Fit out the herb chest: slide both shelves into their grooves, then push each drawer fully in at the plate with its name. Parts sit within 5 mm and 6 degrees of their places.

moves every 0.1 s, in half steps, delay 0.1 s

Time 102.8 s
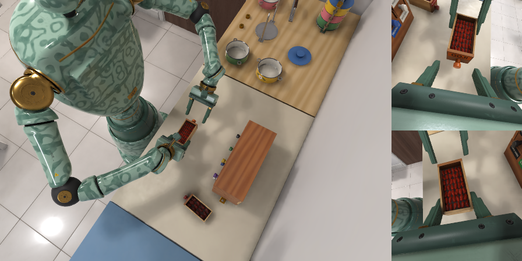C569 R484745334536571561586500449056e397698275 L495746357463571440414499552071e502702462

L494500496
L489502487502502499500
L483504474
L478506465
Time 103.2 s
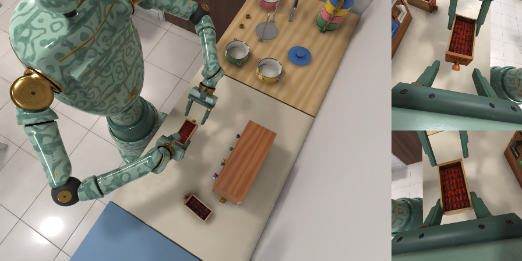C569 R484745334536571561586500449056e397698275 L494747355462571441415499552071e503703460

L479506469
L487504479500500500460
L494502489500500500460
L497500497500500500460
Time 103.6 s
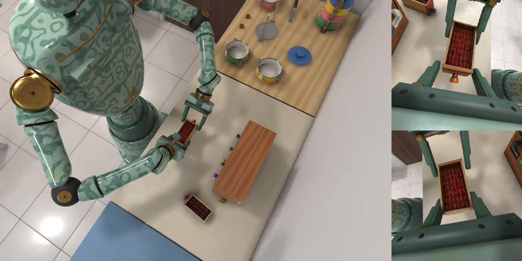C569 R484745334536571561586500449056e397698275 L490748349462571441415498553056e502705454

R501498502 L497500499500500500490
L497500499500500500490
L498500501500500500490
R501498502499500498520
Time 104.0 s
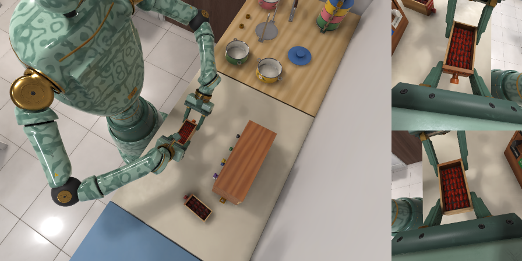C569 R484745334536571561586500449056e397698275 L490748349462571441415498553056e502705454

hold
R501500502500500500500
hold
hold
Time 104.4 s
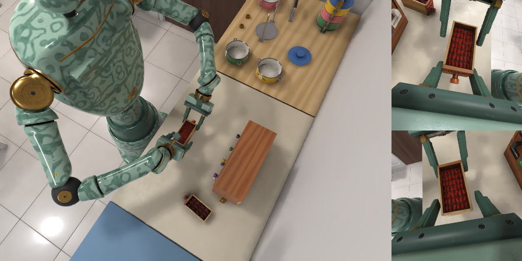C569 R484745334536571560586499449076e397698275 L490748349462571441415498553056e502705454

hold
R497496499
R494488494
R491476486500502500500 L500498500
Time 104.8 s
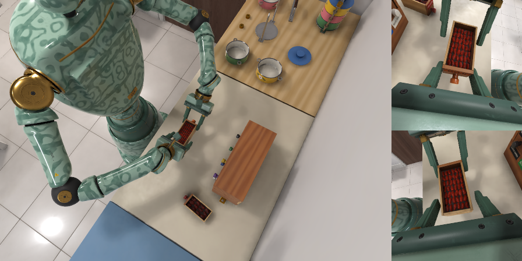C569 R484744334536571561586500449076e397698275 L490748349462571441415498553056e502705454

R491464472500508500500 L501498497498492501500
R490460457500516500496 L504496494498484501500
R496480449500530500500 L510494491498470501500
R505502444499544498500 L515494487497458499500
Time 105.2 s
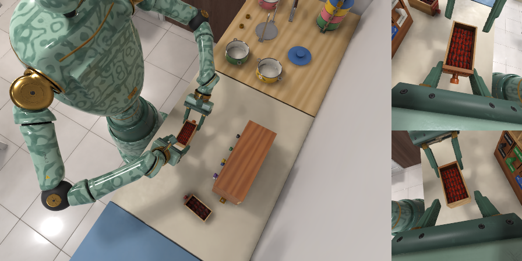C569 R482738328540571558583500444074e393693271 L491748349466571439412498548056e502705455

R511516444499550498500 L516494486497452499500
R513520443499552498500 L519494487496448499500e470532506
R511524444501554497500 L519494487496448499500e462540500
R510524442501556497500 L519494487496448499500
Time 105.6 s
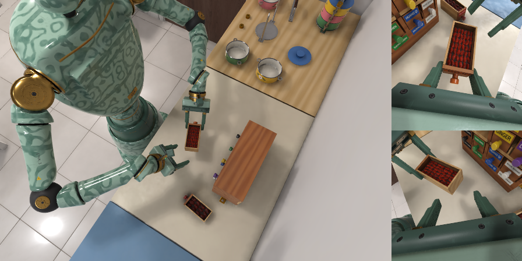C569 R485741314560570537554499416072e385693270 L495747345493570429400500510056e498709457

R508524441499554498500 L521494487497448499500
R508524441499554498500 L522494489497446499500
R508526441500554500500 L522494491497446499500
R508526441500556500500 L521494493497446497500
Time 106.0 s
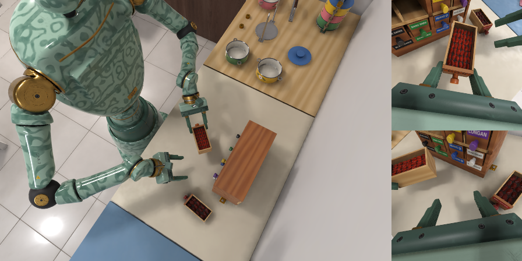C569 R487746302571569511516499401072e379699273 L500746342521569431404500470056e488719453

R505526439499556498500 L519494494497446497500
R503524440499556498500 L521494493497446499500
R503526440500556500500 L524496490497448499500
R502526442500554500500e521540537 L528496489497450499500
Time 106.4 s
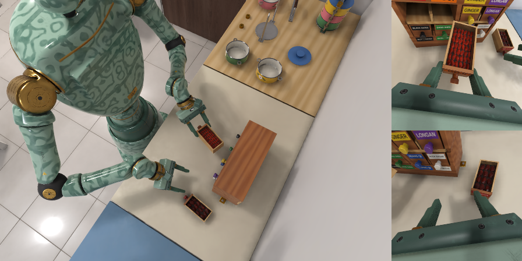C569 R488751288571568482476500403072e379708280 L505744341548567444424500435056e475727443

R500526443498552501500 L532496487499456498500
R500524449498550501500 L529498486499464498500
R500518462500538500500 L522498489499478498500
R499510477500524500500 L511498494500492500500
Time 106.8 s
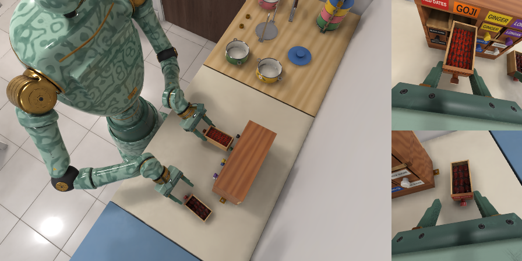C569 R489757277560568458442501418072e383716288 L511744338563566460447500415056e466730429

R498506488 L505498496
R499502498501504502500
hold
hold
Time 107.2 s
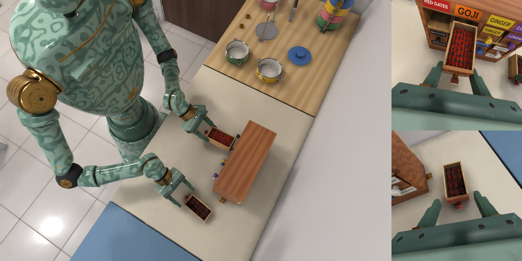C569 R489758274556568454436501423072e385718291 L512744337564566461448500415056e466729426

hold
hold
L498498501
hold
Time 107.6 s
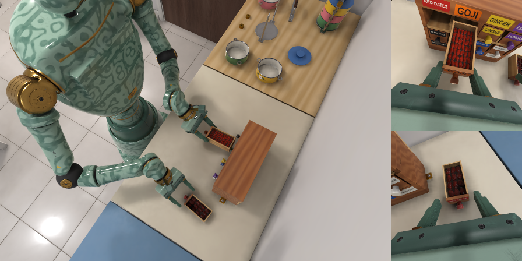C569 R489758274556569454436500423072e386718291 L512744337564566461448500415056e466729426

hold
hold
L506498498499498498500
L511498494
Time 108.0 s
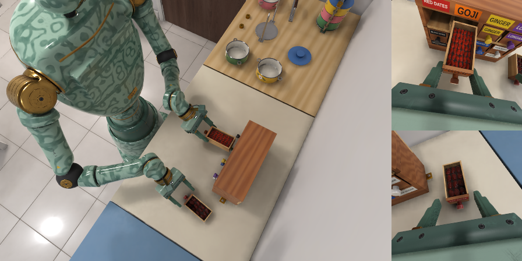C569 R489758274556569454436500423072e386718291 L512744337564566461448500415056e466729426

L513500494
L511500494
L507500496
L505502496e512494498
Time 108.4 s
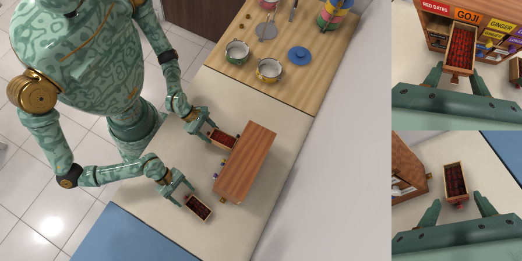C569 R489758274556569454436500423072e386718291 L515744336565566462449500414056e467728425

L507498496503500501500
L511492494504500505500
L512490492504500507500
L516490491504500507500
